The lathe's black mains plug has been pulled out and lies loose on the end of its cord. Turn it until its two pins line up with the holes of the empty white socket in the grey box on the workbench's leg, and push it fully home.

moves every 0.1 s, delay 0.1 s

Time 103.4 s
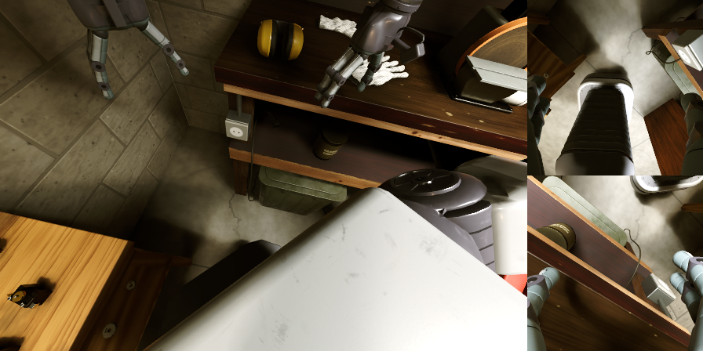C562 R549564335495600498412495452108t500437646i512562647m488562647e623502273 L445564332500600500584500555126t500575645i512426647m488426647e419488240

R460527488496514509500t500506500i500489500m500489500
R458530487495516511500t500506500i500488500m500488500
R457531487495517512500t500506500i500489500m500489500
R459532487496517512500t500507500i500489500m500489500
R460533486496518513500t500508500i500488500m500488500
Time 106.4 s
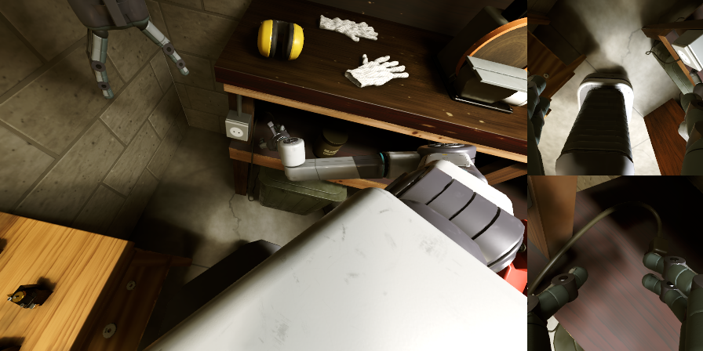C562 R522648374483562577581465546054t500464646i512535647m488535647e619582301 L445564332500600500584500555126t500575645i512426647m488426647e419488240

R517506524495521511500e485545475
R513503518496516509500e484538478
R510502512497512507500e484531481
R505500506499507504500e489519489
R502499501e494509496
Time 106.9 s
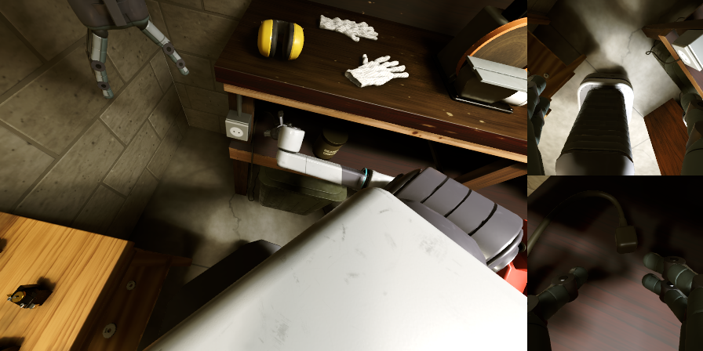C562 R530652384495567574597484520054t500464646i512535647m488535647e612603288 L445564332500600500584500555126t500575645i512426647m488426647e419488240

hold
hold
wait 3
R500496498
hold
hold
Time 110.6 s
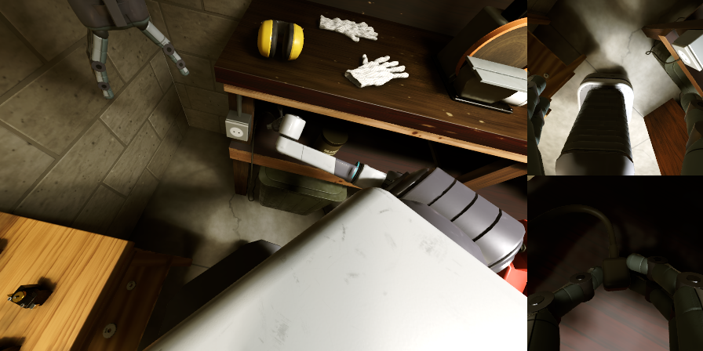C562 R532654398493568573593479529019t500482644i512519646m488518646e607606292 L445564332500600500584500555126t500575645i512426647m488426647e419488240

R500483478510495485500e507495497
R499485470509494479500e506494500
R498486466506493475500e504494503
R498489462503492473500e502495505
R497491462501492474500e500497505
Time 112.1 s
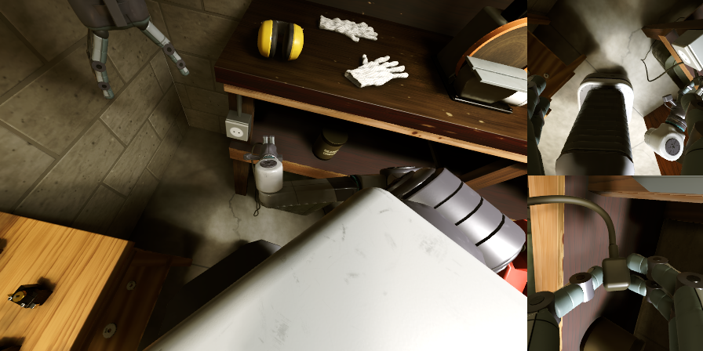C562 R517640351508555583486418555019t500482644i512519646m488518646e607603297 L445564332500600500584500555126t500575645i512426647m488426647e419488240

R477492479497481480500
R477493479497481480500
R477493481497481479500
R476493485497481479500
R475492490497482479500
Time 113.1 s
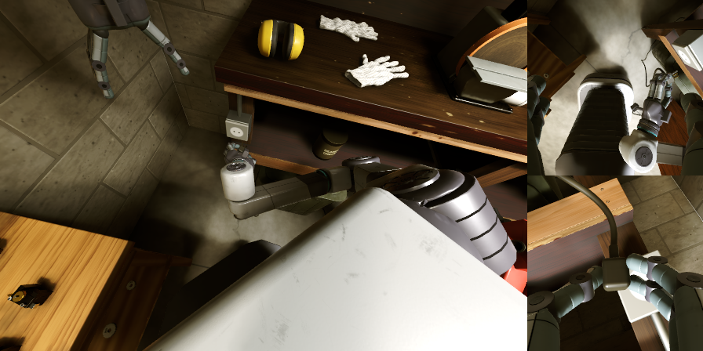C562 R491633339499563578407471523019t500482644i512519646m488518646e584610309 L446564332500600500584500555126t500575645i512426647m488426647e419488240

R486491507498493485500
R491493504498496490500
R496495502499498495500
R499497500500499498500
hold
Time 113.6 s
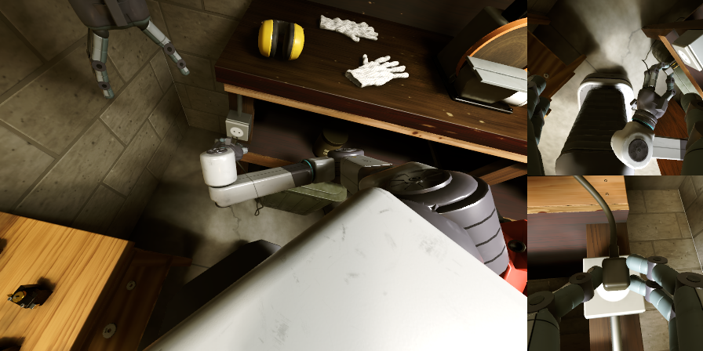C562 R485630343505566575401495511019t500482644i512519646m488518646e573610314 L446564332500600500584500555126t500575645i512426647m488426647e419488240

hold
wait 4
R500499498
hold
hold
R500498499
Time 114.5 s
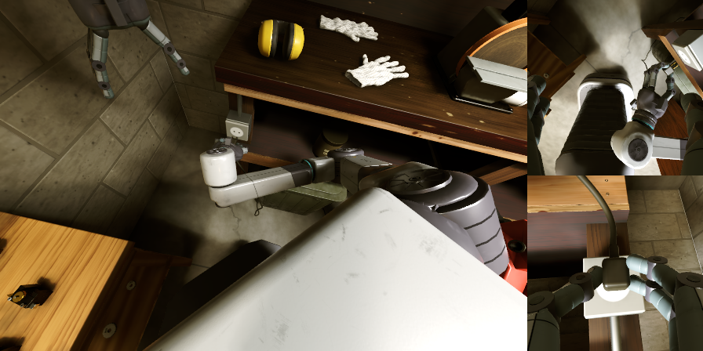C562 R485630343505565575401495511019t500482644i512519646m488518646e573610314 L446564332500600500584500555126t500575645i512426647m488426647e419488240

R500498500
R501498502501500499500
R501498504
R501498504501500499500
R501497504501500498500
R501497503
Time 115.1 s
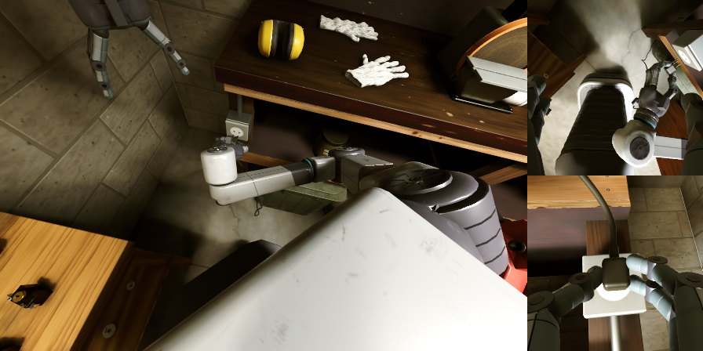C562 R485630345506565576401496511019t500482644i512519646m488518646e574609315 L446564332500600500584500555126t500575645i512426647m488426647e419488240

R500498503501500499500
R500498504
R501498504501500499500
R501498504
R501498504
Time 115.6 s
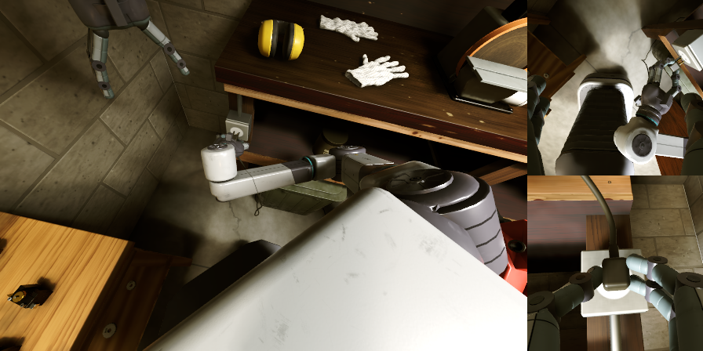C562 R486630348507563577401498511019t500482644i512519646m488518646e574609316 L446564332500600500584500555126t500575645i512426647m488426647e419488240

R501498504
R501498505
R502498507
R502497509i500468484
R503498511
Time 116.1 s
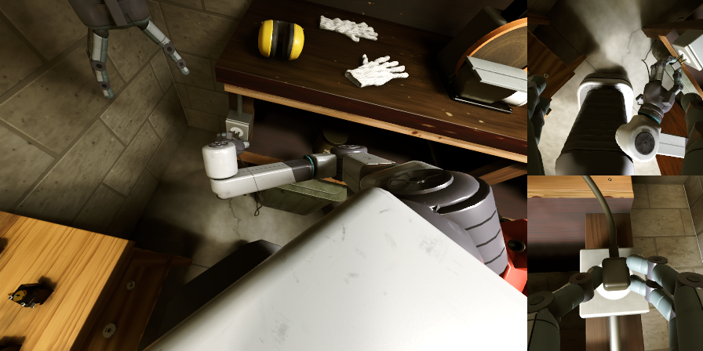C562 R486630350507564577401498511019t500482644i512519646m488518646e575608317 L446564332500600500584500555126t500575645i512426647m488426647e419488241

R503498513t500536477i500469485
R504498515 L500500500
R504497518
R503497513t500536477m500469484
R503496510
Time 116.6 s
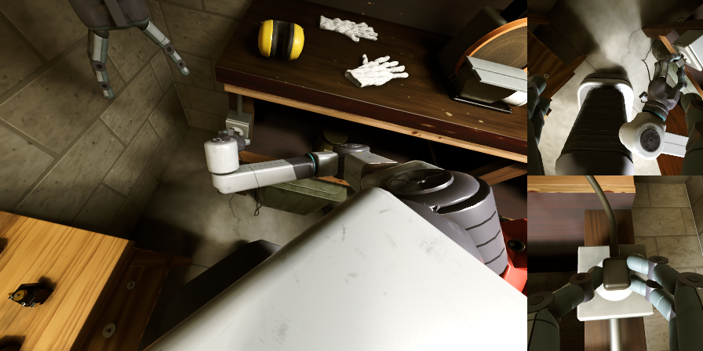C562 R487630353507564577401498511019t500483644i512519646m488518646e576607317 L445564332500600500584500555126t500575645i512426647m488426647e419488241

R503497512
R504497514
R504497516t500537476i500468484m500469484 L501499501
R504497516
R504497516
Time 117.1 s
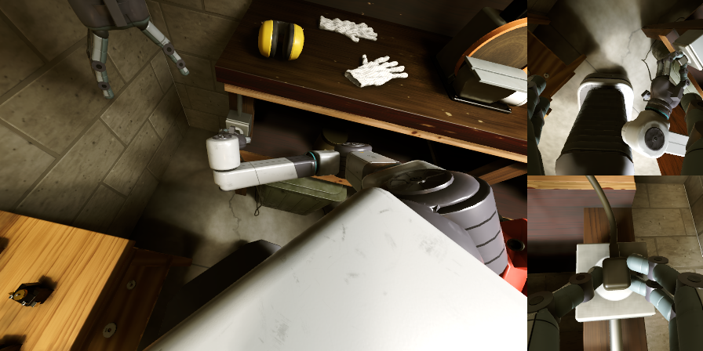C562 R487630355506564576401498510019t500483644i512519646m488518646e577606318 L445564332500600500584500555126t500575645i512426647m488426647e419488241

R504497517
R501499501500500500500
R501498500501501500500
hold
hold
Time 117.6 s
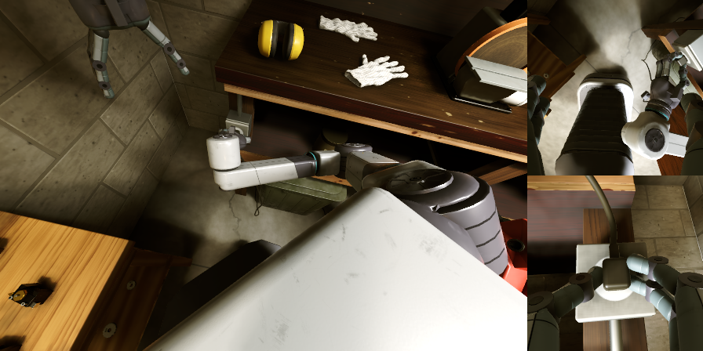C562 R487630354506565576401497510019t500483644i512519645m488518646e577607317 L445564332500600500584500555126t500575645i512426647m488426647e419489241

R501498502 L500497497
hold
hold
R501497500502501499500
R500497497 L500499499
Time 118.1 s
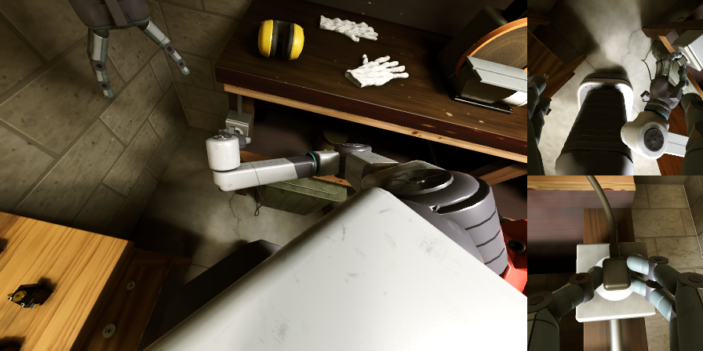C562 R487630354506565576401497510019t500483644i512519646m488518646e577607317 L446564332500600500584500555126t500575645i512426647m488426647e419488241

R500497496
L500498497
hold
hold
R500498498
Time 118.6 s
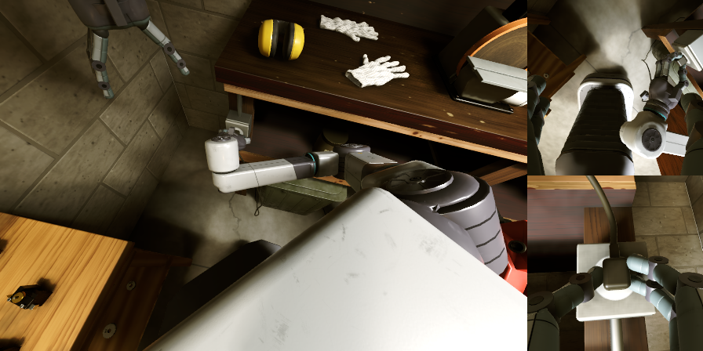C562 R487630353507564577401497511019t500483644i512519646m488518646e576607316 L446564332500600500584500555126t500575645i512426647m488426647e419488240

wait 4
R500498499
hold
hold
hold
R500498498500500500500t500526487i500478492m500478491
Rt500507498i500494499m500495499
R500497497501500499500t500499500i500501500m500501500
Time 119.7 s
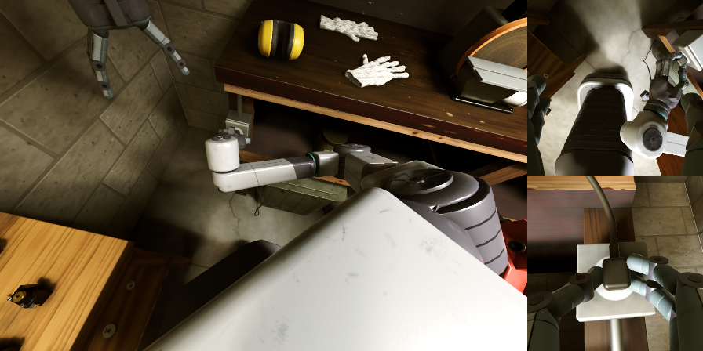C562 R487630353506564576401497511020t500482644i512519646m488519646e576607316 L446564332500600500584500555126t500575645i512426647m488426647e419488240

Rt500499500i500501500m500501500
Rt500499499i500501499m500501499
Rt500498499i500501499m500501499
Rt500493500i500506500m500507500
Rt500491501i500508500m500509500
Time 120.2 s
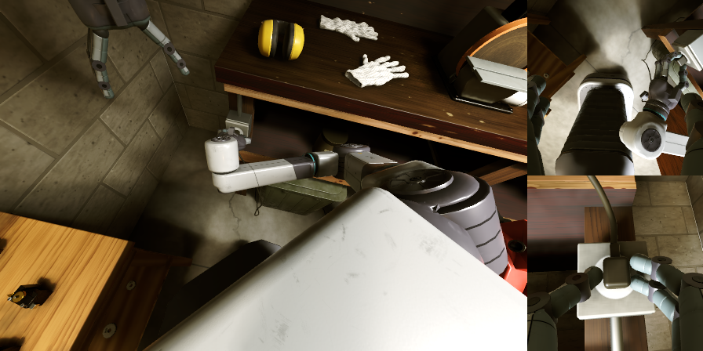C562 R487630353507563577401498511026t500479644i512523646m488522646e576607316 L446564332500600500584500555126t500575645i512426647m488426647e419488240

Ri500506500m500506500
Rt500496501i500503500m500503500
Ri500500501
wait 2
Rt500499500
R500498497
R499496493
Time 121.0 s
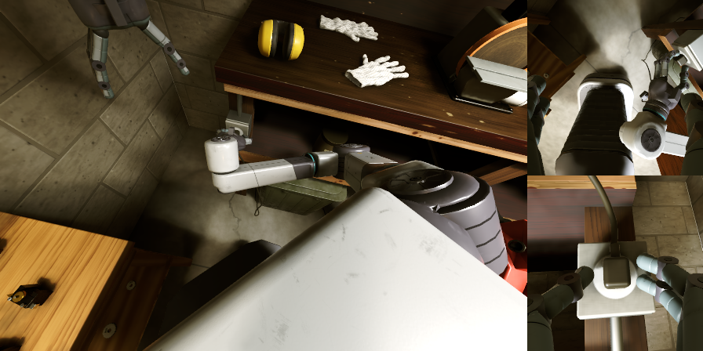C562 R487630353507563577401498511041t500470645i512529647m488529646e576607316 L446564332500600500584500555126t500575645i512426647m488426647e419488240

R498493488
R497490482
R496488476e489514489
R494489472e483537461
R495492470e479550439
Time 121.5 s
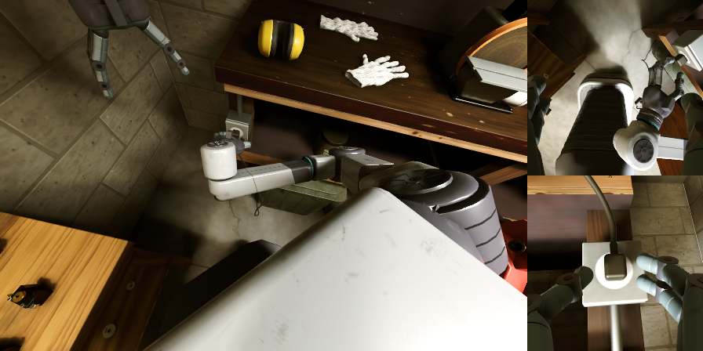C562 R486626346507563577401498511042t500470645i512529647m488529646e573610314 L446564332500600500584500555126t500575645i512426647m488426647e419488240

R497494471e480541440
R497494473e482528451
R497494478e485518463
R497496484e489510476
R498497491e494504488
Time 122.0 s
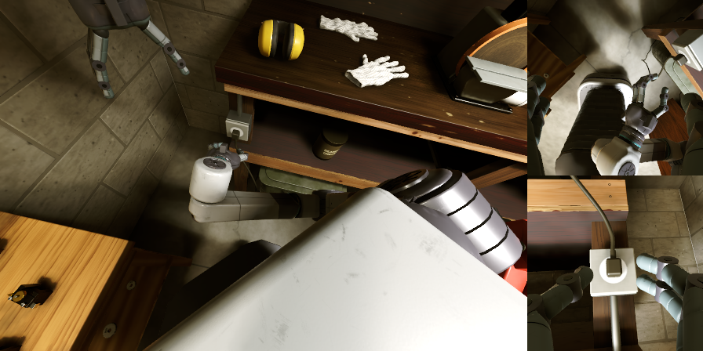C562 R484623332507564577401498511042t500470645i512529647m488529646e563629287 L446564332500600500584500555126t500575645i512426647m488426647e419488241

Re498501496
hold
hold
hold
hold
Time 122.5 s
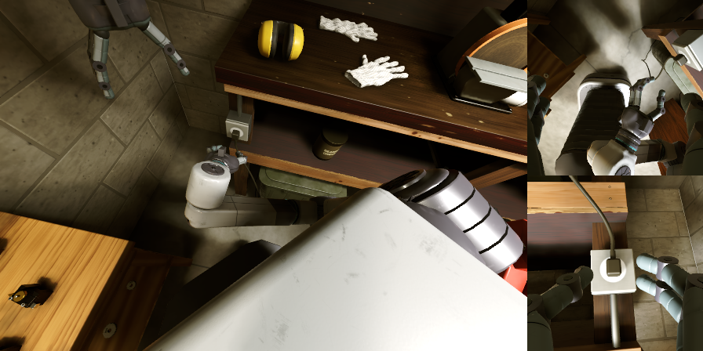C562 R483623330507563577401498511042t500470645i512529647m488529646e562631283 L446564332500600500584500555126t500575645i512426647m488426647e419488241

hold
hold
hold
hold
hold
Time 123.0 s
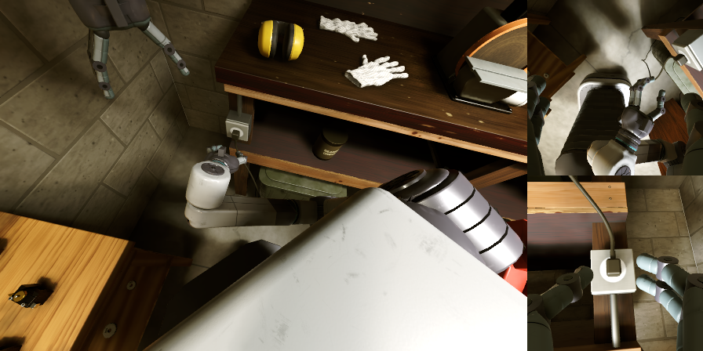C562 R483623330507563577401498511042t500470645i512529647m488529646e562631283 L446564332500600500584500555126t500575645i512426647m488426647e419488241

done
